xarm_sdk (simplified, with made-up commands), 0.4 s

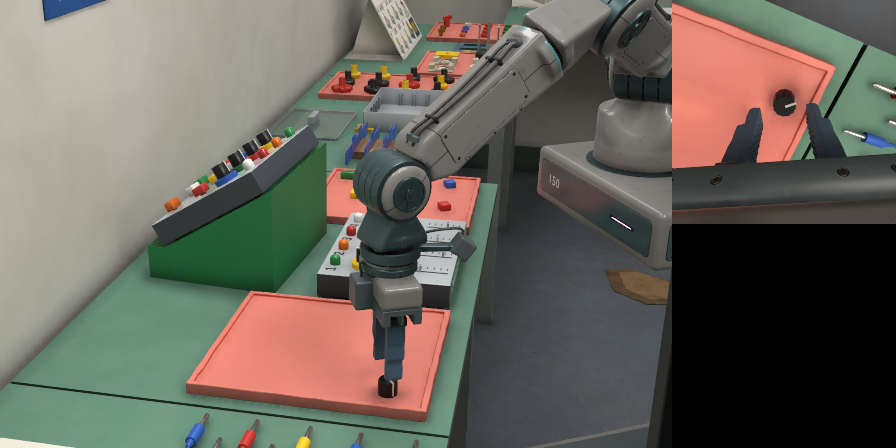R 613 322 839, 0 0 -100, 8 100 0, 40. Base. Camera 979 1271 1420, -28 -89 -37, -95 30 0
arm.set_servo_cartesian([613.1, 322.3, 839.1, 180.0, 0.1, 175.3])
arm.set_gripper_position(311)
base.move(0.0, 0.0, 0.0)

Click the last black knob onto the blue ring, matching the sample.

arm.set_servo_cartesian([612.4, 322.3, 822.7, 179.9, 0.1, 175.8])
base.move(-0.2, 0.0, 0.0)
